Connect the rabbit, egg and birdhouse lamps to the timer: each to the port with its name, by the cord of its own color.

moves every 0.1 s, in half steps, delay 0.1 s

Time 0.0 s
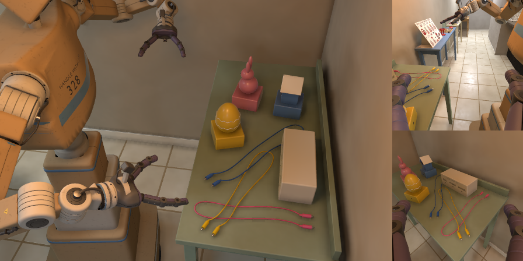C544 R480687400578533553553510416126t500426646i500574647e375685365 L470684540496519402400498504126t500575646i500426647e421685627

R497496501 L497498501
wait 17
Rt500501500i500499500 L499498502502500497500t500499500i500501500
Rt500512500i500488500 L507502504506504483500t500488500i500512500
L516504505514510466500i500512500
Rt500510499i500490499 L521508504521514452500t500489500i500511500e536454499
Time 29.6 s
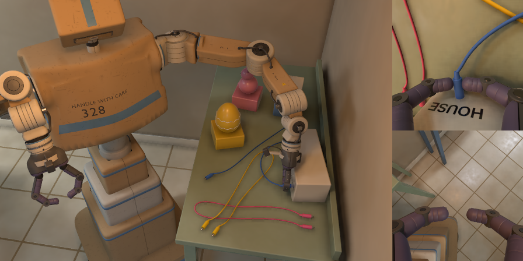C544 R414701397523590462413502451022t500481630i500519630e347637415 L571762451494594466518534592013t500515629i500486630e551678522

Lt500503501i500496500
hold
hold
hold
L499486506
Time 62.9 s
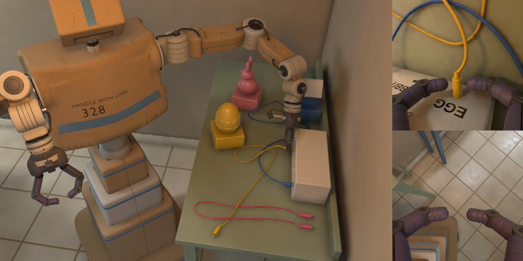C544 R414701397523590462413502451022t500481630i500519630e347637415 L581761495492588454517547587022t500520630i500480630e551680567

R498500499501506498500 L485462512500508496500
R498502499502510497500e503494502 L470456495501518487500
R499504497501512494500 L450454471503534473500
R498504496501512494500e501494506 L439456450503546464500
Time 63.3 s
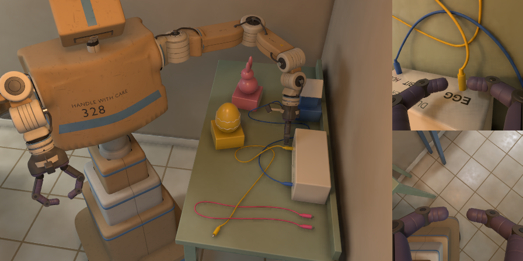C544 R415702396523590462410504456022t500481630i500519630e347636415 L577753495494589455529545585022t500520630i500480630e549679570

R498504496503514495500 L438464440505552463500
R499502497504514493500e504494505 L439472436506554464500e516482451
R499504497504514493500 L439474431506554464500
R498502496501514494500e502494504 L439476431507552467500
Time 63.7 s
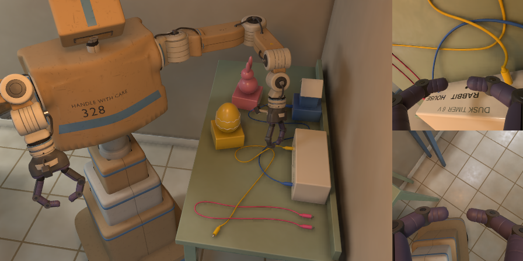C544 R415703395523590462406509466022t500481630i500519630e347635416 L564746481503591459570527566022t500520630i500480630e552676561

R498504496501514494500 L439476428507554467500
R499504494504514493500e502494504 L440476430509552468500
R499504494504514493500 L440474430509552470500
R498504496503514495500e503494502 L439472431508554472500
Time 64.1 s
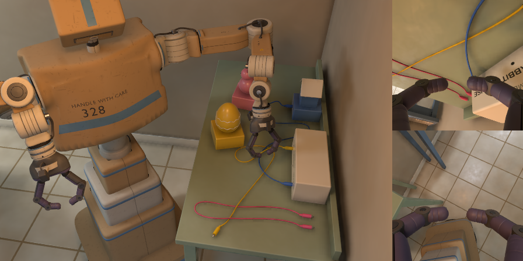C544 R415705394522590462404514477022t500481630i500519630e347634417 L552742466511592462594503533022t500520630i500480630e554670541

R498506496503514495500 L440468434508554472500
R496504495504514493500e501496503 L439462438508554472500e476454414
R496506495504514493500 L441456447507556474500e469444426
R496504495503514495500 L443448459507558474500e466438445
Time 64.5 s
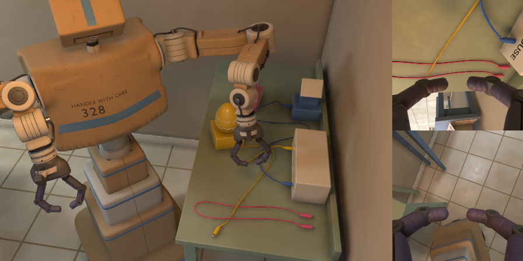C544 R415706392522590462403519488022t500481630i500519630e347633418 L539735451515592463598481492022t500520630i500480630e549660523

R497506493503514495500 L447444476509560475500e467440463
R499506494504514493500 L451442491508560476500e468438483
R498506496504514493500 L454436502508562476500e468438494
R498504496504514493500 L459434512509560475500e473446505
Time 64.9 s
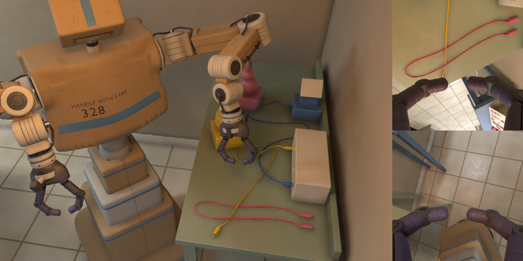C544 R415708391522590462403523499022t500481630i500519630e347634417 L528723446515591461579466449022t500520630i500480630e542646519

R499504494503514495500 L459434519509560475500e472444515
R500504496503512495500 L465440523508554476500e471446520
R499504497503510495500 L473448523506544483500e478460519
R498502499502506497500 L482466517505528489500
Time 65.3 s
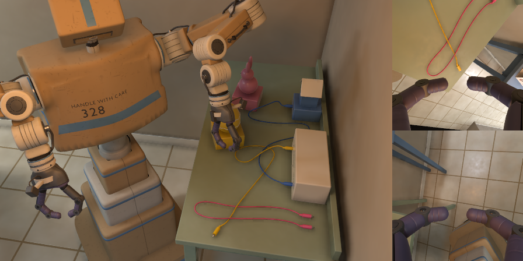C544 R415710389522590463404527509022t500481630i500519630e347635416 L520710450515591460544458420022t500520630i500480630e537635523

L493484507
hold
L499498502500500500500
hold
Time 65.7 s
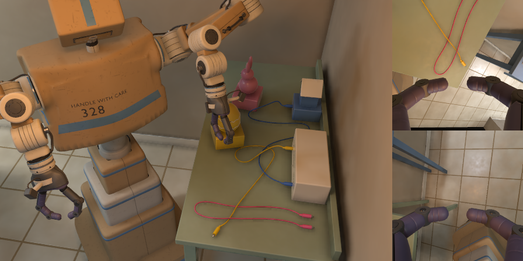C544 R415710389522590463404528511022t500481630i500519630e347635415 L519707451515591461535458416022t500520630i500480630e536634524

hold
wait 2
L501498503
L501498506
hold
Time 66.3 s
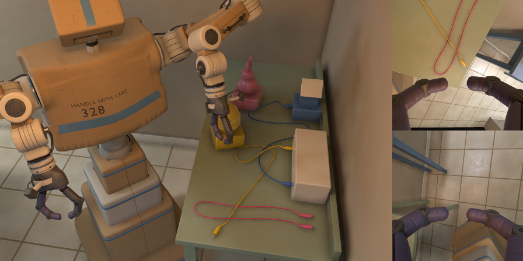C544 R415710389522590463404528511022t500481630i500519630e347635415 L519707452515591461535458416022t500520630i500480630e536634524

L499498502
hold
hold
B501500504
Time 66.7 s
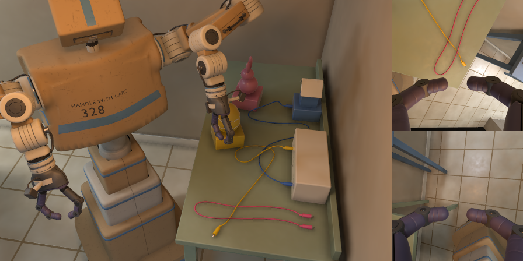C544 R415710389522590463404528511022t500481630i500519630e347635415 L519707452515591461535458416022t500520630i500480630e536634524

B502500511
B503501520
B504501528
B505501536
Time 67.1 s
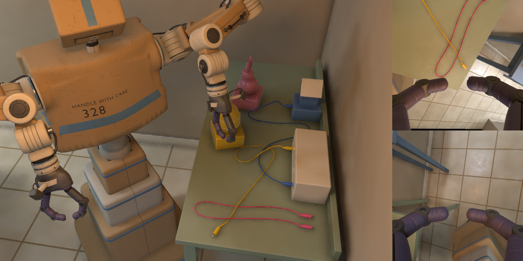C544 R421710388524590464404528507022t500481630i500519630e354635411 L522707455517591461538458418022t500520630i500480630e536634530

B506502544
B508502550
B509502557
B509502563
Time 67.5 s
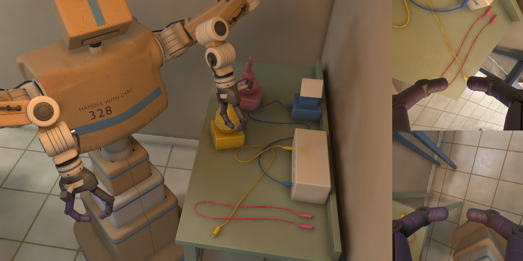C544 R440710388528590468404528493022t500481630i500519630e372635400 L532707468522591464549458424022t500520630i500480630e535634545

B510503569
B511503573
B511503577
B511503578
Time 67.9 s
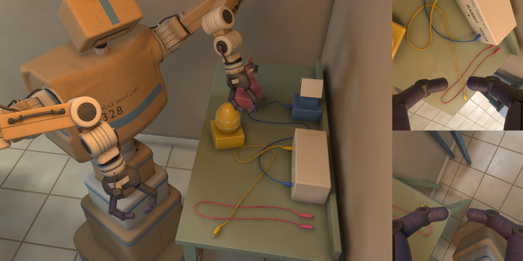C544 R470710392534590474408527473022t500481630i500519630e402635390 L542707490529591469564458436022t500520630i500480630e529634567

B512504581
B512504581
B512503581
B512503582
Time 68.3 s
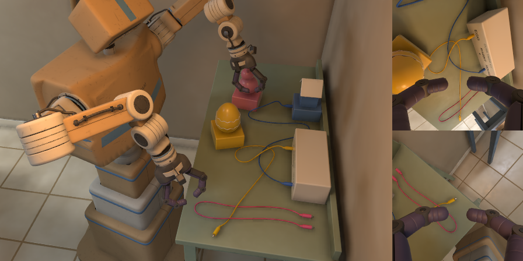C544 R502710406540590483417527451022t500481630i500519630e437635386 L548707518536591477578458454022t500520630i500480630e517634589

B512503581
B512503578
B511503573
B510503571
